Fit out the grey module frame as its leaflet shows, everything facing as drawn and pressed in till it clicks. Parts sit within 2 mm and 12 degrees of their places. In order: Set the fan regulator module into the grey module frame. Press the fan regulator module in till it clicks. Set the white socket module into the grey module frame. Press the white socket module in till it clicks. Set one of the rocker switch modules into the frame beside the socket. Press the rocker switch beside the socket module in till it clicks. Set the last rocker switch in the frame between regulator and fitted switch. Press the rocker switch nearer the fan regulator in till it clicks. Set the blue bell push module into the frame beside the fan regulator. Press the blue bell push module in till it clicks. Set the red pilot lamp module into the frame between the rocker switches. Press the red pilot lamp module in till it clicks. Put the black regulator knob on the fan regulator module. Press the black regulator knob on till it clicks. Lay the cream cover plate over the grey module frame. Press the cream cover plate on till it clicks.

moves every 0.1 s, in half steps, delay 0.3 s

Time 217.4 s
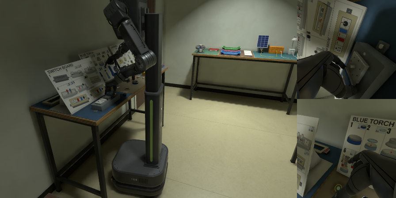C524 R421599651486580442404502526061t513489603i513589604m505537562r492533556l482533550e491521714 L432630565480586453592500461030t510490604i512433605m506462553r492464547l482465543e497559518

L500498497t500503500i500498500
L500492497t501507500i500492500m500501503r500500502l500500502
L500482497t502504500i501494500m500502506r500501503l500501503
L505472496m500502506r500503504l500501505
L512466494m500500505r500501505
L528470486m500499504
L542480479r500499503l500500501
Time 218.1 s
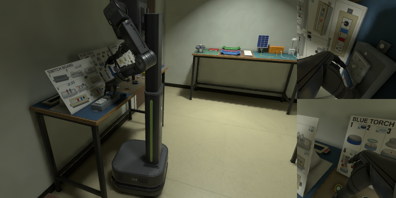C524 R421599651486580442404502526061t513489603i513589604m505537562r492533556l482533550e491521714 L431628565480586453592500461038t512496604i512426605m506464557r492465550l482466545e498558517

L543494477r500500502l500500501
L535502481
L519512489l501501502
L509520495
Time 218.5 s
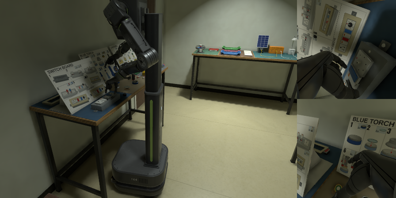C524 R421599651486580442404502526061t513489603i513589604m505537562r492533556l482533550e491521714 L435624563480586453592500461038t512496604i513426605m506463562r492466554l482466548e500555515

L504528498
L504530498
L506528499
L504528498i503502501
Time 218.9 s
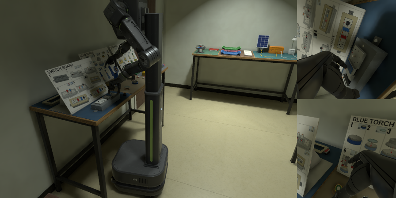C524 R421599651486580442404502526061t513489603i513589604m505537562r492533556l482533550e491521714 L440626561480586453592500461038t512496604i512426605m506463562r492466555l482467550e502553513

Li504503501
L498520496i504504501
Li505504501
Li505505502
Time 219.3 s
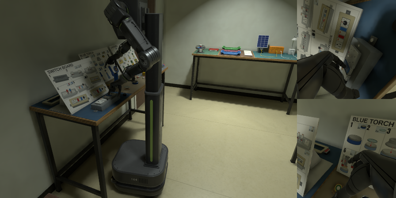C524 R422599651486580442404502526061t513489603i513589604m505537562r492533556l482533550e491521714 L441628561478585453592503462040t512496604i510423604m506463562r492466555l482467550e502554514

Li506505502
Li506506502
R490502490t500505501i500493501 L498512496t500503500i507502502
R480508477 L498500496i508502502
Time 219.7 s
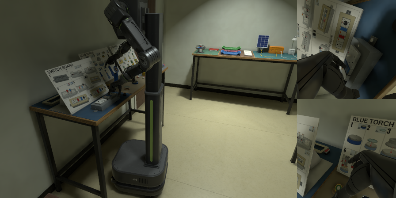C524 R422599651486580442404502526061t513489603i513589604m505537562r492533556l482533550e491521714 L441628561477585453592504462040t512496604i510424605m506463562r492466555l482467550e502554514

R463520456t500505501i500495501 L498488496
R443532430501498498500t500505501i500495501 L497480498i508502501
R427536418501496498500t500502500i500499500 L495468494i506502501
R416532415501494498500t500501500i500501500 L487454485i501500500
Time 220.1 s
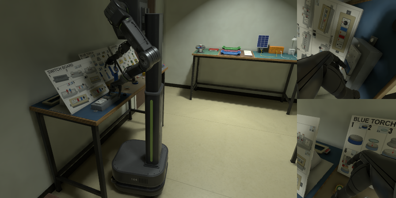C524 R420601648486580442404502526053t513494604i513582605m505537562r492533556l482533550e490525713 L441627561478586453592503462042t512498604i513424606m506463562r492466555l482467550e502553514

R409520432504492498500 L476446466i496498499e497482462
R401504454504490498500 L460446447
R396490475505488496500 L445452427i496498499
R391480484502488497500e395492492 L430464411
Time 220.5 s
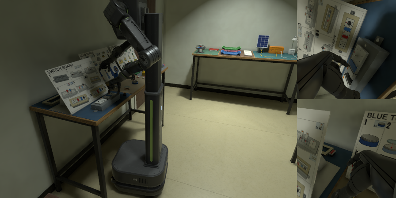C524 R407606635488581442403503524050t513497605i513582605m505537562r492533556l482533550e480541706 L439621559480586453592500461042t512499604i517424606m506463562r492466555l482467550e503551511

R392478482502488497500 L421474399
R396476475502488497500 L417480395
R400478463504490495500 L416480392
R405478452 L418480394e434464416
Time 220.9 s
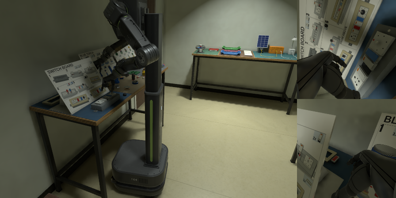C524 R389605631494582443402505517051t513497605i513582605m505537562r492533556l482533550e463542703 L429614546480586453592500461043t512499604i513423605m506463562r492466555l482467550e498547499

R408486449501496496500 L418480394
R405494452 L418480394
R407512461498500496500 L423480400
R408528469497502498500 L431482409
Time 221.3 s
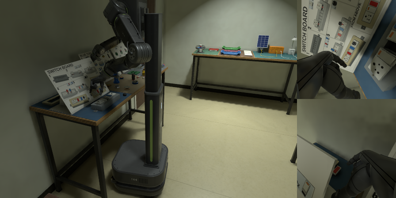C524 R373601624499583444401507512051t513497605i513582605m505537562r492533556l482533550e447541697 L415611528480586453592500461043t512499604i513423605m506463562r492466555l482467550e487542485

R418550475496506499500 L445484427
R432566477493510502500 L462488448e463468469
R449580481494516505500 L478492470
R468588483495520509500 L491494485
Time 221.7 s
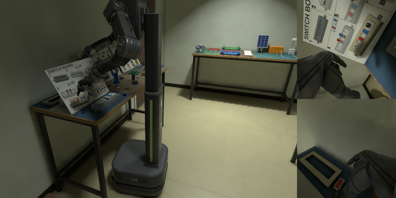C524 R359604618501582443401509512051t513497605i513582605m505537562r492533556l482533550e436541690 L403609513480586453592500461043t512499604i513423605m506463562r492466555l482467550e479536477

R488590486496524512500 L498496496
R509586489497524513500
R521572496499522512500
R523554500498518509500
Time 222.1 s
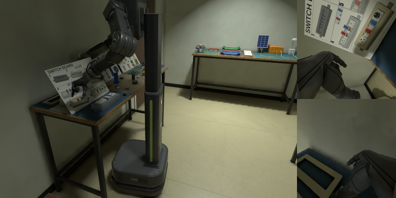C524 R349619614493579440402507521050t513497605i513582605m505537562r492533556l482533550e432551674 L399607508480586453592500461043t512499604i513423605m506463562r492466555l482467550e475531472

R519534502499514507500
R512518504499508504500
hold
hold
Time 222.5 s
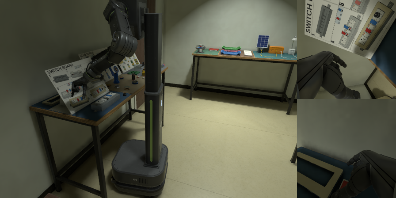C524 R351628613482578440405502531050t513497605i513582605m505537562r492533556l482533550e440561665 L399607508480586453592500461043t512499604i513423605m506463562r492466555l482467550e475531472

hold
hold
hold
hold
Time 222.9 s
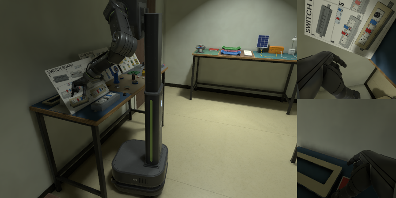C524 R352629613481578440405501532050t513497605i513582605m505537562r492533556l482533550e441562664 L399607508480586453592500461043t512499604i513423605m506463562r492466555l482467550e474531472

R506500502 L506498502
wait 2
L503500502
R502498501 L503500502
hold
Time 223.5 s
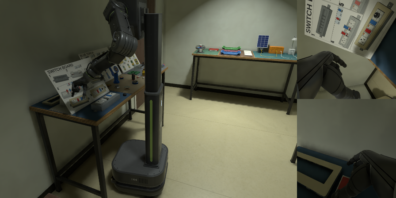C524 R352629614480578440405501532050t513497605i513582605m505537562r492533556l482533550e442562664 L400607508480586453592500461043t512499604i513423605m506463562r492466555l482467550e475531473

hold
R506504502500502500500t500505500i500495500
R512510501499504502500
R517522501500504503500t500504500i500496500
R517528501500504503500t500504500i500496500
R516528499t500504500i500496500
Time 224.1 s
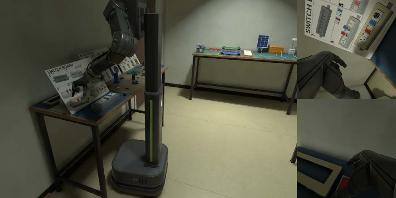C524 R352630614480578440405501533046t513499605i513579606m505537562r492533556l482533550e443563664 L400608508480586453592500461043t512499604i513423605m506463562r492466555l482467550e475531473

R508520499t500504500i500496500
R506514502t500503500i500496500
Rt500503500i500496500
Rt500503500i500495500
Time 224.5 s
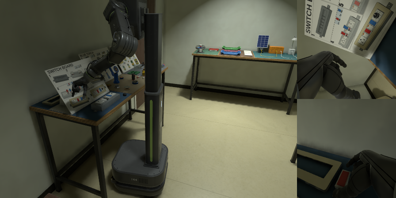C524 R355634613478578441406500534039t513504605i513574605m505537562r492533556l482533550e445565660 L400608508480586453592500461043t512499604i513423605m506463562r492466555l482467550e475531473

Rt500503500i500495500
Rt500503500i500495500
R503498500t500504500i500495500
Rt500504500i500498500
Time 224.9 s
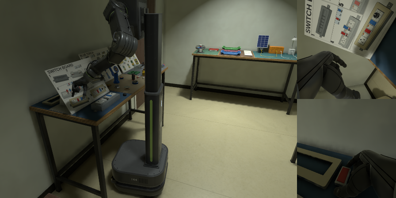C524 R355636614478578441406500535033t513507605i513569605m505537562r492533556l482533550e445565659 L400608508480586453592500461043t512499604i513423605m506463562r492466555l482467550e475531473

Rt500506499i500494499r500500499
R502498501t501513498i502486497m500500497r500500498l500500498
Rt501519497i502480495r500500497l501500498
Rt501519497i502481496l501500498
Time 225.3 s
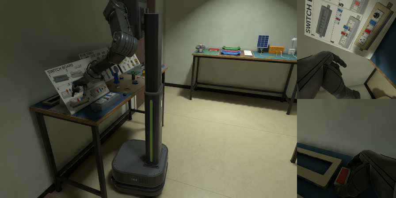C524 R355635613478578441406500535029t513510605i513566606m505537562r492533556l482533550e445565659 L400608508480586453592500461043t512499604i513423605m506463562r492466555l482467550e475531473

Rt501521497i502480496m500500497r500500498l501500498
Rr500500498
Rm500500497r500500498l500500498
hold
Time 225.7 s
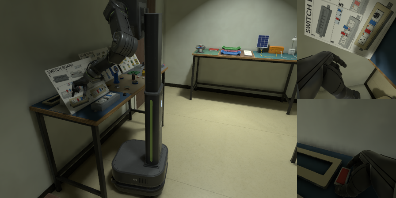C524 R355635613478578441406500535027t513510604i513563605m505537559r492533553l483533548e445565659 L400608508480586453592500461043t512499604i513423605m506463562r492466555l482467550e475531473

Rt502521496i502480495m500500498r500500498l500500498
R502494501
R500488503m500500498r500501498l500501498
R493474502500498500500e486486525
R485456503500494497500e470470542
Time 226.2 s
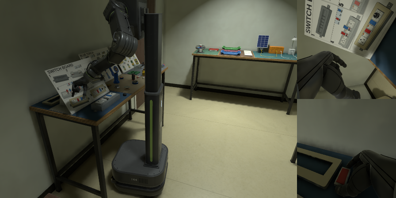C524 R355635613478578441406500535027t513511604i512564605m505537555r492533550l482533545e445565659 L400608508480586453592500461043t512499604i513423605m506463562r492466555l482467550e475531473

R478436506501486493500m500501499r500501499l500501499e451450560
R477422507500480490500e435430574
R486410512503474487500e434414583
R499404517504474488500e443408587
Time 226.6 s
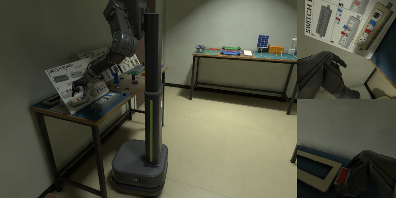C524 R353631613480578441406500533027t513511604i512564605m505537554r492534549l482534544e443563662 L400608508480586453592500461043t512499604i513423605m506463562r492466555l482467550e475531473

R521404522504476488500r500501499
R543408523505480491500
R563418523505484494500
R578432523505488496500
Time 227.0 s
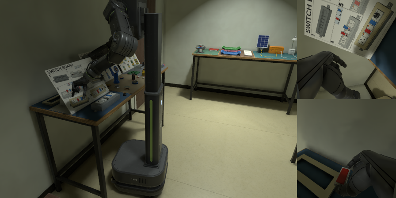C524 R351616615492580440402506521027t513511604i512564605m505538553r492535548l482535543e434552675 L399608508480586453592500461043t512499604i513423605m506463562r492466555l482467550e475531473

R588450527504492501500
R594470532503496502500
R598488540502500504500
R597502547e584492552
